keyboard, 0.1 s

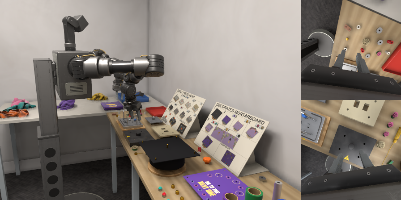R -88 453 1401, 20 94 27, 80 0 -60, 50. L -258 446 1913, -1 100 0, 91 1 42, 34. Base. Camera 611, 0 23 97, 100 -1 0

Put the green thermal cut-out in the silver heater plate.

B -1 0 2.5
